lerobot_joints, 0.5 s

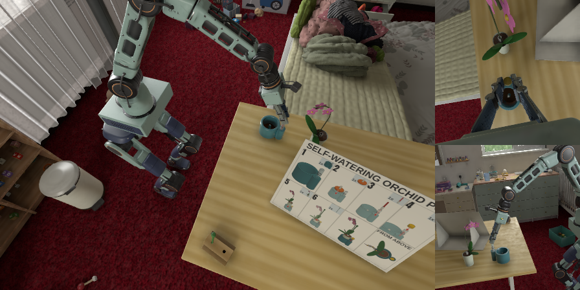R joints -18 27 -9 97 4 31 3, 641 108 147, 43 4 -90, 9 -100 0, 21. Torso joints 286. Base. Camera 606 -459 852, -21 45 -87, 94 35 -5
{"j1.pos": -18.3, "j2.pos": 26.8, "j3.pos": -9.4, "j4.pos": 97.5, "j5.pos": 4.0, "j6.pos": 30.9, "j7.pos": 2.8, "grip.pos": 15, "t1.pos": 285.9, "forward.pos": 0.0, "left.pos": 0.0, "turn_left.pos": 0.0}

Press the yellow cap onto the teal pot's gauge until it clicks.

{"j1.pos": -18.1, "j2.pos": 27.6, "j3.pos": -9.2, "j4.pos": 98.1, "j5.pos": 4.1, "j6.pos": 29.4, "j7.pos": 2.7, "grip.pos": 9, "t1.pos": 285.9, "forward.pos": 0.2, "left.pos": 0.1, "turn_left.pos": 0.0}
